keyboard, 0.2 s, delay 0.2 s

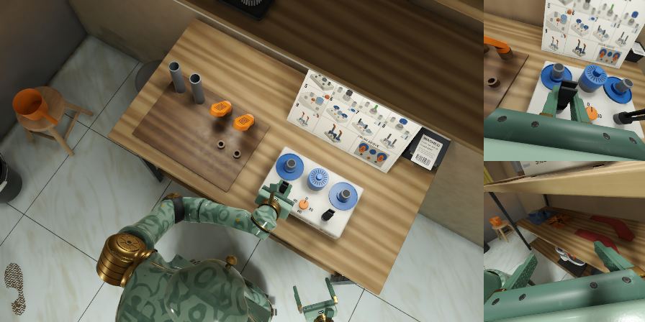R 254 1564 17, -20 37 90, 97 -5 24, 110. L 142 1316 328, 42 59 69, 86 0 -51, 21. Base. Camera 2266, 0 95 30, 100 0 0

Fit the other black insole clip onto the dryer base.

L> f4 x21
